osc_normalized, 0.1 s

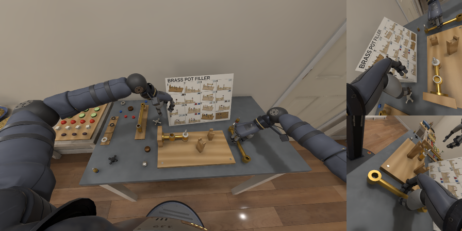R 516 -291 35, 0 0 -100, -21 98 0, 12, tips 15 33 124, 24 60 125, 7 60 125, -10 43 56, -22 41 51. L 540 120 181, 0 0 -100, -71 71 0, 39, tips 15 -20 124, 24 -74 126, 7 -74 125, -10 -40 66, -21 -39 59. Base. Camera 129 12 609, 67 11 -74, 16 -99 0

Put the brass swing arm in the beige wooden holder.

[0.011, 0.035, 0.086, 0.000, -0.001, -0.065, 1.00, 0.000, 0.000, 0.000, 0.000, 0.000, 0.000, 0.000, 0.000, 0.000, 0.000, 0.000, 0.000, 0.000, 0.000, 0.000, 0.000, 0.000, 0.000, 0.000, 0.000, 0.000, 0.20, 0.000, 0.000, 0.000, 0.000, 0.000, 0.000, 0.000, 0.000, 0.000, 0.000, 0.000, 0.000, 0.000, 0.000, 0.000, 0.000, 0.000, 0.000]
